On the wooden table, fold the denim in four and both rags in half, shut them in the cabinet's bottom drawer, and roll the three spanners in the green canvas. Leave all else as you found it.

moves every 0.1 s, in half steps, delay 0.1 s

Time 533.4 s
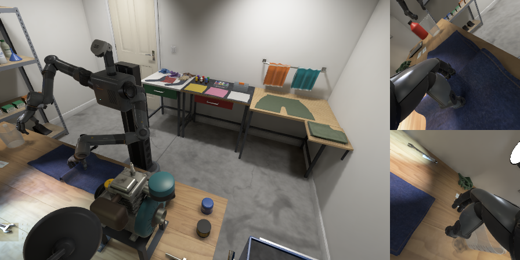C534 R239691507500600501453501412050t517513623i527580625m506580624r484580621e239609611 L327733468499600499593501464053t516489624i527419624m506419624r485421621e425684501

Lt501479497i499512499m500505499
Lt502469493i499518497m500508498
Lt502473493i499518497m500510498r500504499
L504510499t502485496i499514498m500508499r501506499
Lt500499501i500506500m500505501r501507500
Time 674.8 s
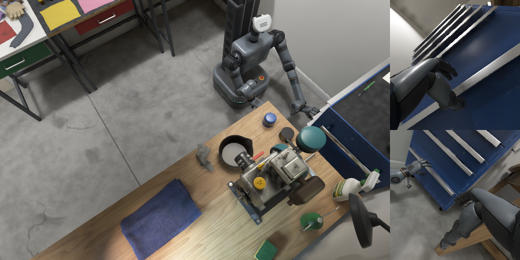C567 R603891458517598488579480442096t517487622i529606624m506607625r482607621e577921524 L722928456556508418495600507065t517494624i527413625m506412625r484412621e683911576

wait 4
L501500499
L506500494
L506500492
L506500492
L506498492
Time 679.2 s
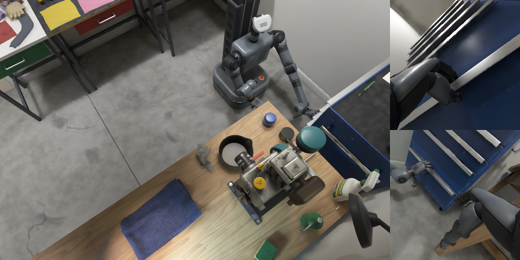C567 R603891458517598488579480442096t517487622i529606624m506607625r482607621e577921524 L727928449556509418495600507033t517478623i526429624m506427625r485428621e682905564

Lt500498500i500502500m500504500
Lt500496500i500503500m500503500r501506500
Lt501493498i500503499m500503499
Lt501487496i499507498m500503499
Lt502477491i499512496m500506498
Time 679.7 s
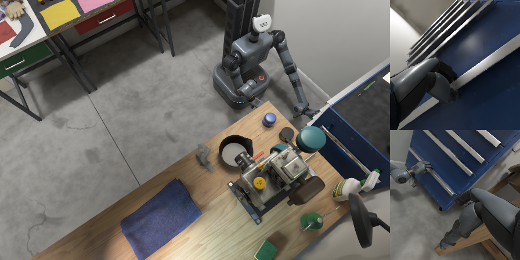C567 R603891458517598488579480442096t517487622i529606624m506607625r482607621e577921524 L727928449556509418495600507018t518468622i525435623m506432623r486434621e682905564

Lt503476490i499513496m500506498
Lt503475489i499514495m500505498
Lt503473488i499517494m500508498r500502500
Lr500504500
Lr500506498
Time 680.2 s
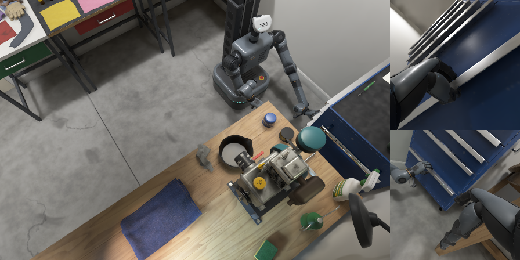C567 R603891458517598488579480442096t517487622i529606624m506607625r482607621e577921524 L727928449556508418495600507014t517466621i525436623m506435623r486435621e681905563

Lr501507498
Lt504472488
hold
L500498500500500500500
hold
hold
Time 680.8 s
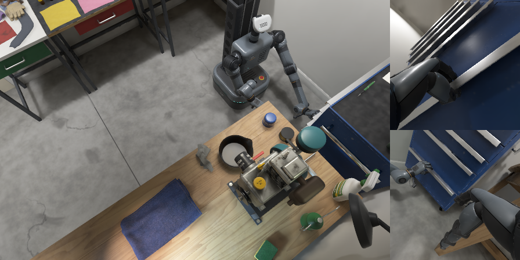C567 R603891458517598488579480442096t517487622i529606624m506607625r482607621e577921524 L727928449557507418497600506013t517466622i525437623m506436623r486437621e681904562

hold
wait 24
L497498503
L496498507
L493498510
L491498511
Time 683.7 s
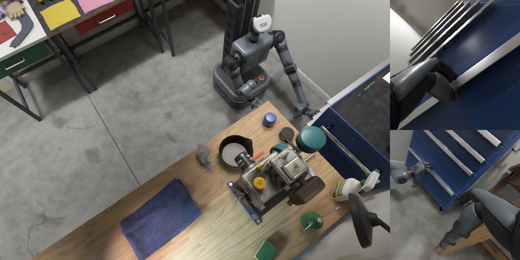C567 R603891458517598488579480442096t517487622i529606624m506607625r482607621e577921524 L727928450557507418496600506014t517467622i525437623m506436623r486437621e681905564

L491498511500502500500
L490498513
L488498514
L488498514
L488498514
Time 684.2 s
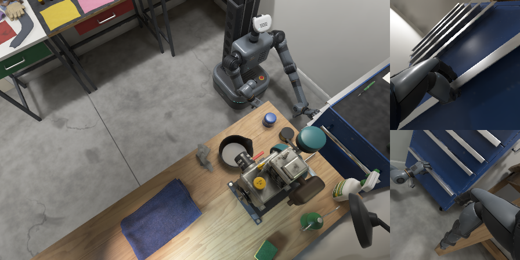C567 R603891458517598488579480442096t517487622i529606624m506607625r482607621e577921524 L726928451556506417497600506014t517467622i525437623m506436623r486437621e682906566

L490498513
L491498511
L493498510
L493498510501500501500
L493498510
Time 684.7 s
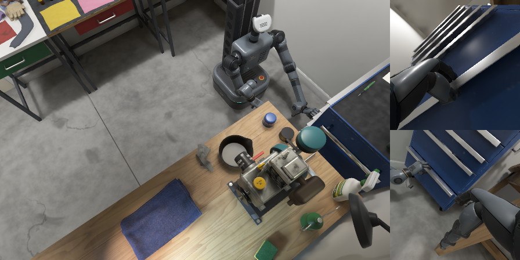C567 R603891458517598488579480442096t517487622i529606624m506607625r482607621e577921524 L724928454556506418497600505013t517466622i525437623m506436623r486437621e682909571

L493498510
L494498508500500500500
L494498508
L494498508
L493498510
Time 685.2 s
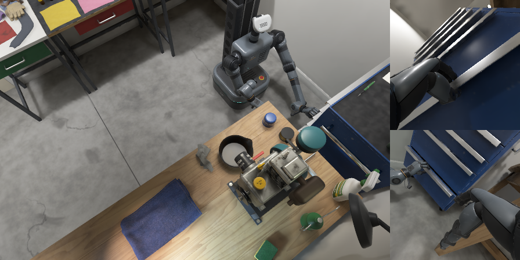C567 R603891458517598488579480442096t517487622i529606624m506607625r482607621e577921524 L722928456556505418498600504013t517466622i525437623m506437623r486437621e682910573

L493498510
L494498508
L494498508
L493498510
L494498508
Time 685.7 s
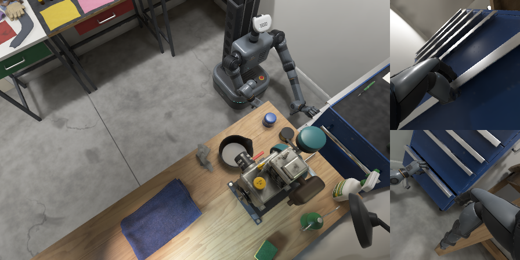C567 R603891458517598488579480442096t517487622i529606624m506607625r482607621e577921524 L721928459556505418498600505013t517466622i525437623m506437623r486437621e683912577

hold
hold
L499498501501500501500
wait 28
L497498506
L490498515
L483498525
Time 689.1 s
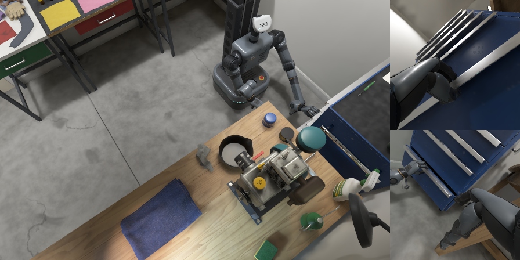C567 R603891458517598488579480442096t517487622i529606624m506607625r482607621e577921524 L720928460556505418498600504013t517466622i525437623m506437623r486437621e683912578

L480498528
L480498528
L480498528
L480498531
L480498531
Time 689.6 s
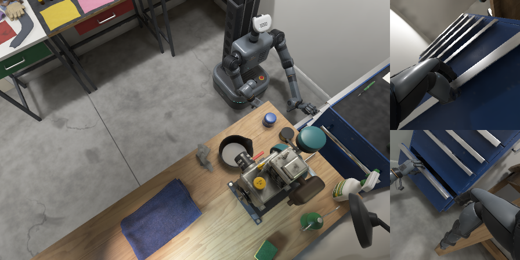C567 R603891458517598488579480442096t517487622i529606624m506607625r482607621e577921524 L715928467557505418498600504013t517466622i525437623m506437623r486437621e682915587

L480498528
L480498528500500500500
L480498528
L480498528
L480498531
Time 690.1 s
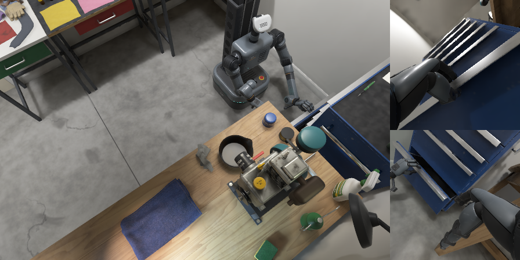C567 R603891458517598488579480442096t517487622i529606624m506607625r482607621e577921524 L710928474557504418499600504013t517466622i525437623m506437623r486437621e682917595

L480498531
L480498528
L480498528
L481498529
L480498531
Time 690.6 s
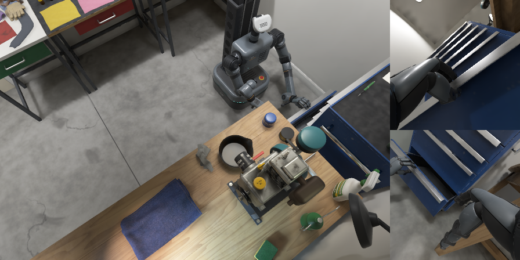C567 R603891458517598488579480442096t517487622i529606624m506607625r482607621e577921524 L705928481557504418499600504012t517466622i525437623m506437623r486437621e681919603

L480498528
L480498528
L481498529
L480498531
L478498529
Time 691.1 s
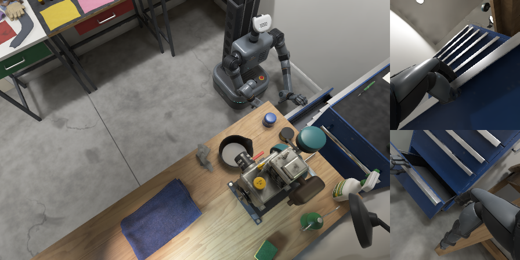C567 R603891458517598488579480442096t517487622i529606624m506607625r482607621e577921524 L700928488557504418499600504013t517466622i525437623m506437623r486437621e679919610

L478498529
L480498528
L480498528
L481498527
L488498517
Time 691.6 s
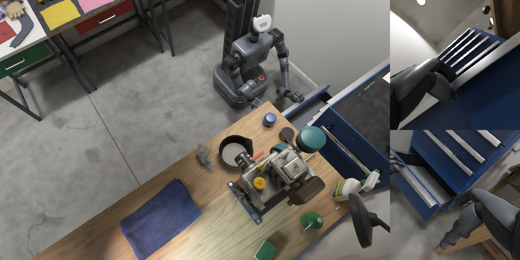C567 R603891458517598488579480442096t517487622i529606624m506607625r482607621e577921524 L695928496557504418499600504012t517466622i525437623m506437623r486437621e678918618

hold
hold
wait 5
B499500500
B497500500
B495500500
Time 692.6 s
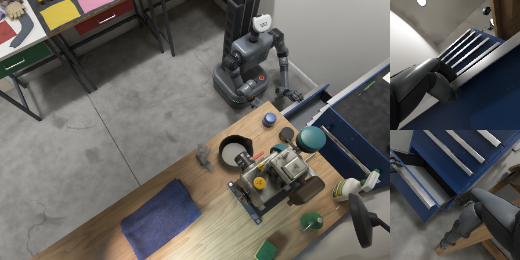C567 R603891459517598488579480442096t517487622i529606624m506607625r482607621e577921524 L695928497557503418499600503012t517466622i525437623m506437623r486437621e678918619

B494500500
B493500500
B492500500
B492500500
B491500500
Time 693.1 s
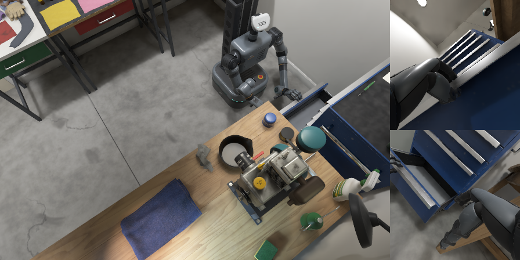C567 R600891462517598488579480442096t517487622i529606624m506607625r482607621e575921528 L692928500557503418499600503012t517466622i525437623m506437623r486437621e675918622

B490500500
B489500500
B490500500
B490500501
B490500501
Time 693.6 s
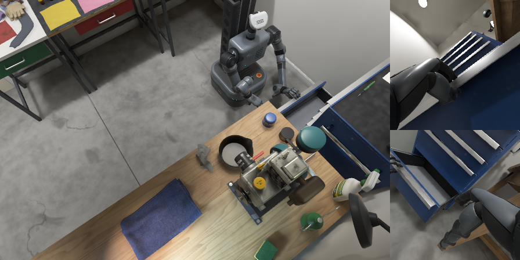C567 R597891467517598488579480442096t517487622i529606624m506607625r482607621e572921532 L689928505557503418499600503012t517466622i525437623m506437623r486437621e672918627

B491500500
B492500500
B493500500
B494500500
B496500500
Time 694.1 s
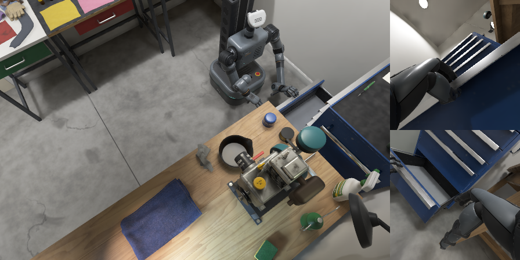C567 R595891470517598488579480442096t517487622i529606624m506607625r482607621e569921536 L687928508557503418499600503012t517466622i525437623m506437623r486437621e670918630

B497500500
hold
B499500500
B498500500
B496500500
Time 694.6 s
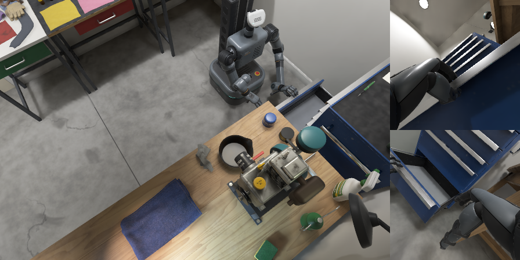C567 R595891471517598488579480442096t517487622i529606624m506607625r482607621e569921536 L686928509557503418499600503012t517466622i525437623m506437623r486437621e669918631

B494500501
B493500501
B491500500
B489500500
B488500500
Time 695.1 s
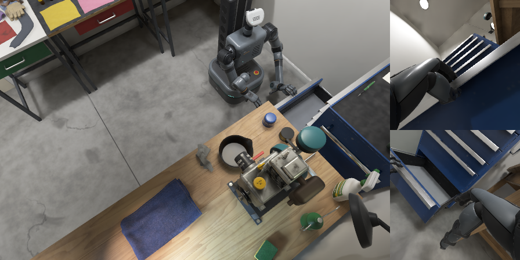C567 R592891475517598488579480442096t517487622i529606624m506607625r482607621e566921540 L684928513557503418499600504012t517466622i525437623m506437623r486437621e667918635

B487500501
B486500501
B485500500
B484500500
B484500500
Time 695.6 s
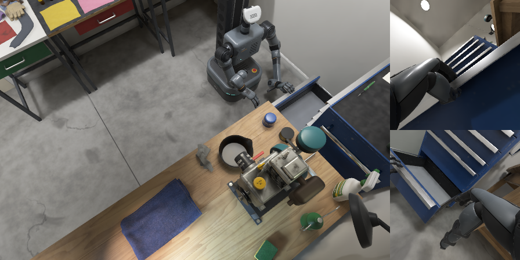C567 R588891480517598488579480442096t517487622i529606624m506607625r482607621e563921545 L680928519557503418499600504012t518466622i525437623m506437623r486437621e663919640

B484500501
B484500501
B484500501
B485500500
B486500500
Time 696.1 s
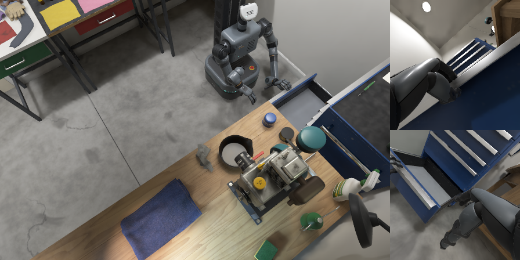C567 R584891488517598488579480442096t517487622i529606624m506607625r482607621e558921553 L675928526557503418499600504012t518466622i525437623m506437623r486437621e658919647

B487500500
L494500506500500500500 B505500500
hold
hold
L499500504t503475488r500505498
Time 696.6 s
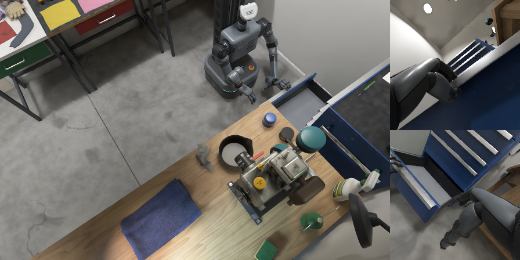C567 R583891488517598488579480442096t517487622i529606624m506607625r482607621e557921554 L675928526557502418500600503011t518465621i525438623m506437623r486438621e658919648

hold
hold
hold
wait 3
L500500500500500500500
hold
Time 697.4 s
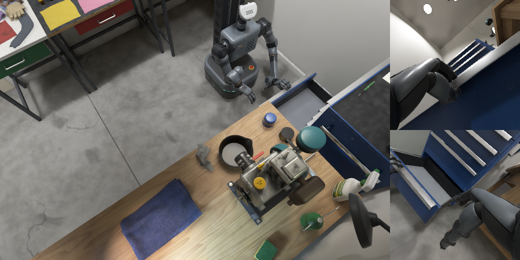C567 R583891489517598488579480442096t517487622i529606624m506607625r482607621e557921554 L675928526557501418500600502011t518465621i525438623m506438623r486438621e658919648

hold
hold
hold
hold
hold
hold
hold
hold
hold
Lt504476490i499516495m500506498
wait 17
Lt502487495i499508497m500503499r500502499
Lt501500500i500501500m500501500r500501500
Lt500501500i500499500m500499500r500499500
Lt500501500i500498500m500498500r500498500
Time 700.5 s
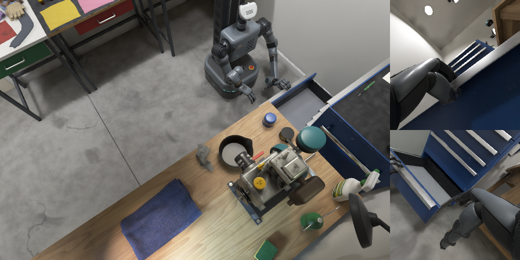C567 R583891489517598488579480442096t517487622i529606624m506607625r482607621e557921554 L675927526557501418501600501014t518467622i525437623m506437623r486438621e658919647

L500500500t500501500i500498500m500497500r500497500
Lt500502500i500498500m500497500r500497500
Lt499512501i501490501m500491501r499489500
Lt499520501i501484501m500485501r499485500
Lt499521501i502482501m500483501r499486501
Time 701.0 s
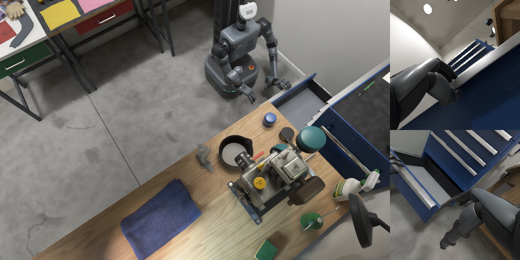C567 R583891489517598488579480442096t517487622i529606624m506607625r482607621e557921554 L675928526557502418500600502026t518473622i526431624m506431623r485430621e658919647

Lt500514501r499488500
Lt500507501m500493501
hold
Lr500498500
hold
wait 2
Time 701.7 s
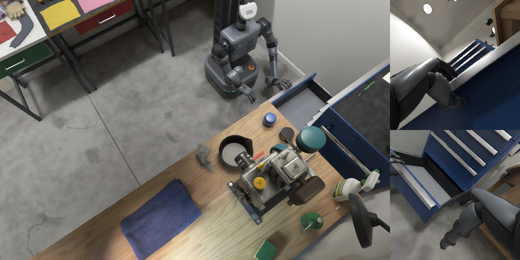C567 R583891489517598488579480442096t517487622i529606624m506607625r482607621e557921554 L675928526557502418500600502060t517492624i527416625m506415625r484415621e658919648

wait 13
L491498511
L483496525
L480496531
L480496531
L480496528
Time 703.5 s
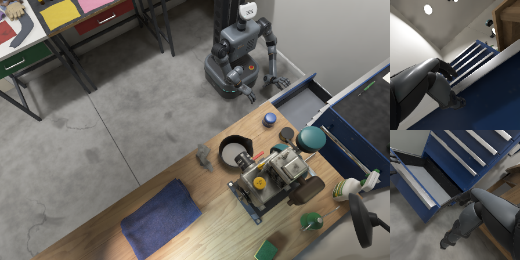C567 R583891489517598488579480442096t517487622i529606624m506607625r482607621e557921554 L671927532557502418500600503060t517491624i527416625m506415625r484415621e657918653

L480498528
L481498529
L483496528
L488496517
hold
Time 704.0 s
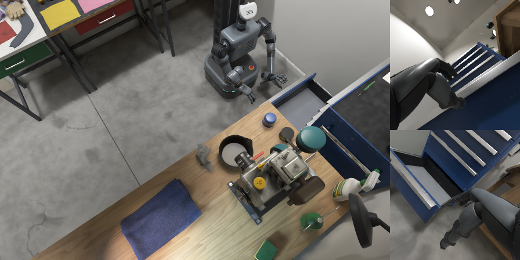C567 R583891489517598488579480442096t517487622i529606624m506607625r482607621e557921554 L666926539557502418500600503060t517491624i527416625m506415625r484415621e656916659

hold
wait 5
R500496500 L500496500
R500488500e500488500 L500490500e496490501
R500480500e499480501 L500482500e496480501
R500476500e499474504 L500474500e497474500
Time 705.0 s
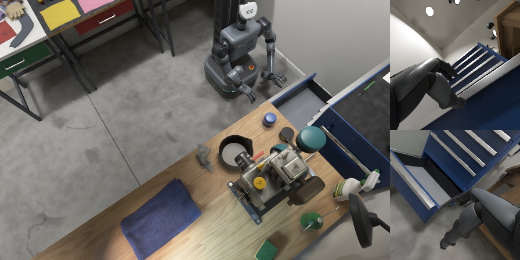C567 R583888489517598488579479442096t517487622i529606624m506607625r482607621e557919554 L666924539557502418500600502060t517491624i527416625m506415625r484415621e655914659

R500470500e500468503 L500468500e500468500
R500462500e500462500 L500462500e500460500
R500454500e501458496 L500456500e501458501
R500448500e493458487 L500450500e501456504
R500450500e483460486 L499450501e501456504
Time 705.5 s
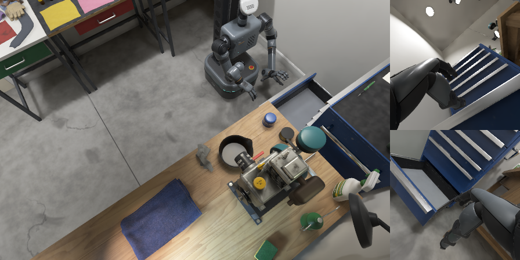C567 R583879489517598488579479442096t517487622i529606624m506607625r482607621e557911553 L666914539557502418500600502060t517491624i527416625m506415625r484415621e655906659

R499456501e494460497 L500456500e501456501
R499460501e497460500 L500460500e500458500
R500460500e496460499 L500458500e500460500
R500458500e496460499 L500458500e500460500
R500460500e506458503 L500462500e500460500
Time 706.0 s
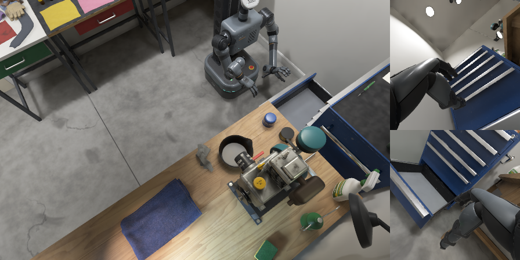C567 R583867489517598488579479442096t517487622i529606624m506607625r482607621e555900552 L666901539557502418500600502060t517491624i527416625m506415625r484415621e655894660

R500460500e503458503 L500460500e500458500
R500458500e494460497 L500458500e500458500
R500458500e499460499 L500458500e500458500
R500462500e507458504 L500460500e500460500
R500458500e497460500 L500458500e500460500
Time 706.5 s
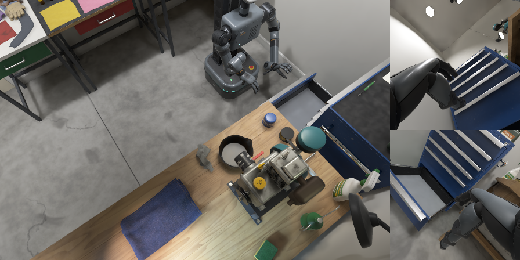C567 R583855489517598488579479442096t517487622i529606624m506607625r482607621e555888552 L666890539557502418500600502060t517491624i527416625m506415625r484415621e655883660

R500458500e496460499 L500458500e500458500
R499460499e503458503 L500460500e500458500
R500458500e500458500 L500458500e500458500
R500458500e500458500 L500458500e500458500
R500458500e494460497 L500458500e500458500
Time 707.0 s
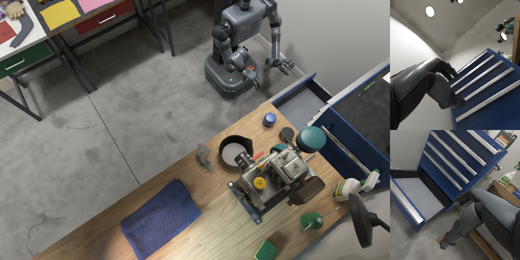C567 R583843489517598488579480442096t517487622i529606624m506607625r482607621e556875552 L666878539557502418500600502060t517491624i527416625m506415625r484415621e655869660

R500458500e497460500 L500460500e500458500
R499458501e499458499 L500456500e500458500
R500460500e503458503 L499458501e500458500
R500458500e500458500 L500460500e500458500
R500456500e499458499 L500458500e500458500
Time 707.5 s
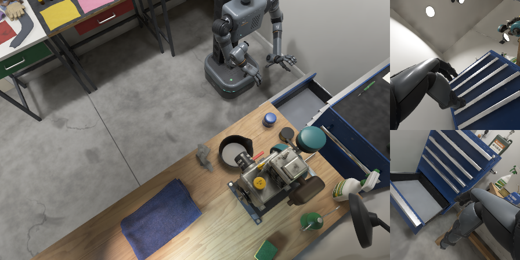C567 R583833489517598488579480442096t517487622i529606624m506607625r482607621e555866552 L666867539557502418500600502060t517491624i527416625m506415625r484415621e655860660

R500458500e500458500 L500458500e500458500
R500460500e503458503 L500460500e500460500
R500460500e506458503 L500460500e500460500
R500458500e501458501 L500458500e500458500
R500460500e501458501 L500458500e500458500
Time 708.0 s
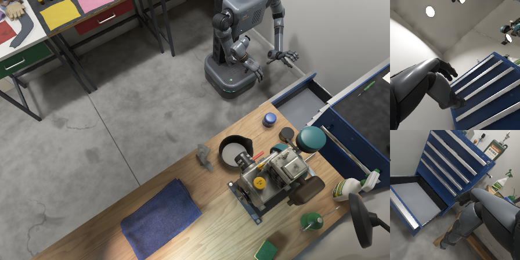C567 R583821489517598488579479442096t517487622i529606624m506607625r482607621e556854552 L666856539557502418500600502060t517491624i527416625m506415625r484415621e655849660

R500458500e500458500 L500458500e500458500
R500460500e500460500 L500460500e500460500
R500460500e499460499 L500460500e500460500
R500460500e501460501 L500460500e500460500
R500464500e515456510 L500464500e499460499
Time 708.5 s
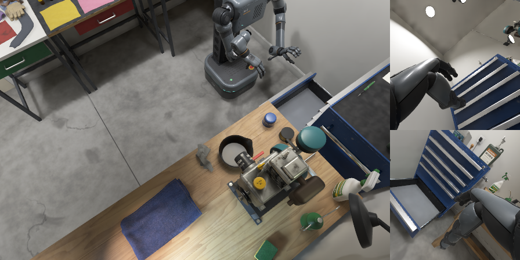C567 R583810489517598488579480442096t517487622i529606624m506607625r482607621e556843552 L666845539557502418500600502060t517491624i527416625m506415625r484415621e655838660

R500470500e511458517 L500470500e497462497
R500478500e501470513 L500478500e497470497
R499486501e499484504 L499484501e500482500
R500492500
hold
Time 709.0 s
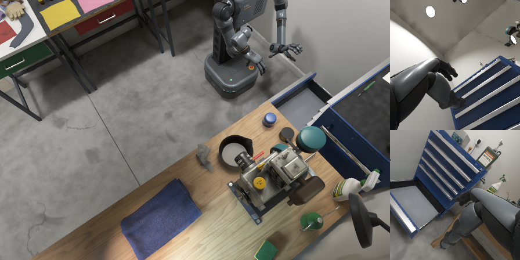C567 R583804489517598488579480442096t517487622i529606624m506607625r482607621e557834554 L666839539557502418500600502060t517491624i527416625m506415625r484415621e655829659

hold
hold
hold
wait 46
R500496500 L500496500
R500490500e499488501 L500488500e500488500
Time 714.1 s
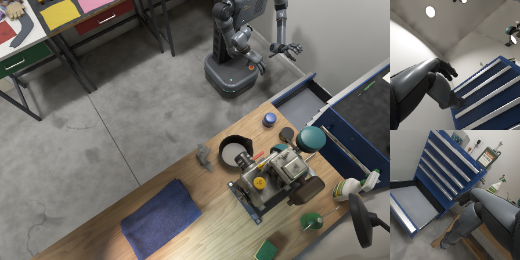C567 R583803489517598488579480442096t517487622i529606624m506607625r482607621e557834554 L666839539557502418500600502060t517491624i527416625m506415625r484415621e655829659

R500480500e499478504 L500480500e499478499
R499470501e499468504 L500470500e499468499
R499462501e500462500 L500462500e500462500
R500454500e501458496 L500454500e501458501
R500450500e490458487 L500450500e503456503
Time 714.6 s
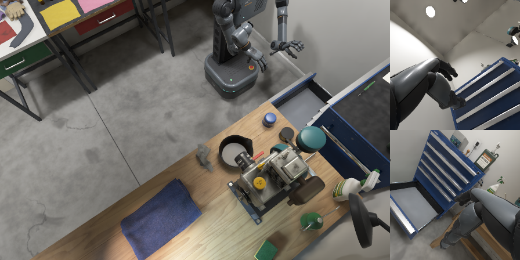C567 R583794489517598488579479442096t517487622i529606624m506607625r482607621e557825553 L666829539557502418500600502060t517491624i527416625m506415625r484415621e655820660

R500452500e486460488 L500452500e501458501
R500458500e493460496 L500458500e500458500
R500460500e499460501 L500460500e500458500
R500460500e497460500 L500460500e500460500
R500460500e503460503 L500460500e500460500
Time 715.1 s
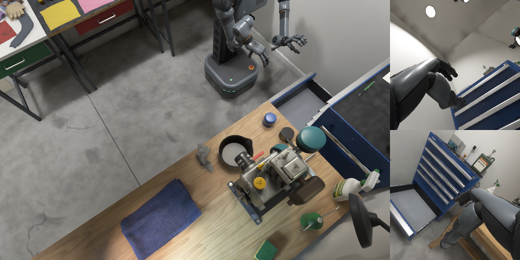C567 R583782489517598488579480442096t517487622i529606624m506607625r482607621e556814552 L666817539557502418500600502060t517491624i527416625m506415625r484415621e655809660

R500458500e500460500 L500458500e500460500
R500460500e501458501 L500460500e500460500
R499460501e496460499 L500460500e500460500
R500460500e499460501 L500460500e500460500
R500458500e500458500 L500458500e500458500
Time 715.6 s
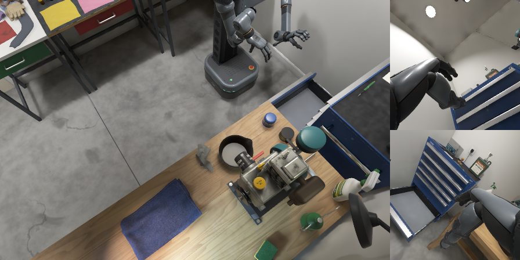C567 R583772489517598488579480442096t517487622i529606624m506607625r482607621e556805552 L666807539557502418500600502060t517491624i527416625m506415625r484415621e655800660

R500458500e499458499 L500458500e500458500
R500458500e494460497 L500458500e500458500
R500458500e496460499 L500458500e500458500
R500460500e501460501 L499460501e500460500
R500460500e504458501 L499460501e500460500
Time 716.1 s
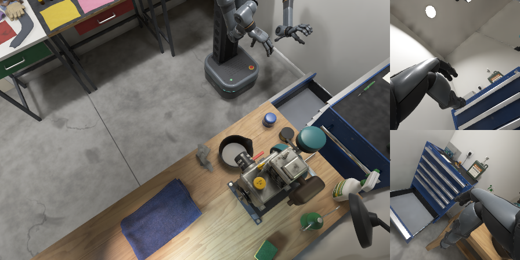C567 R583760489517598488579480442096t517487622i529606624m506607625r482607621e555794551 L666795539557502418500600502060t517491624i527416625m506415625r484415621e655788660

R500460500e500460500 L500460500e500460500
R500460500e501458501 L500460500e499460499
R499462501e504460504 L500462500e499460499
R499460501e501460501 L500460500e500460500
R500462500e508458506 L500462500e500460497
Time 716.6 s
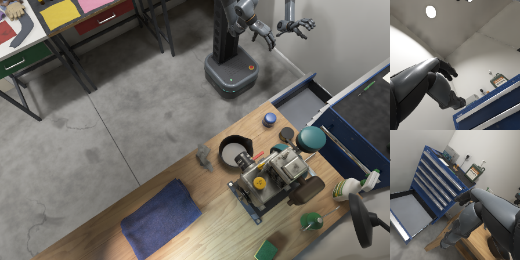C567 R583750489517598488579479442096t517487622i529606624m506607625r482607621e556782552 L666785539557502418500600502060t517491624i527416625m506415625r484415621e655777660

R500470500e512458516 L500468500e499460496
R500480500e505470514 L500480500e499472496
R500490500e500486506 L500490500e499486499
hold
hold
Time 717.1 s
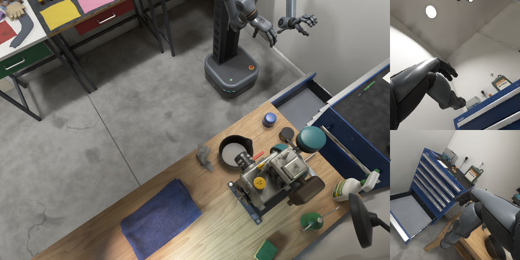C567 R583744489517598488579480442096t517487622i529606624m506607625r482607621e557774555 L666779539557502418500600502060t517491624i527416625m506415625r484415621e655769659

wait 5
R500498500
hold
hold
hold
R504506496500502500500e489504503 L511494495508500506500
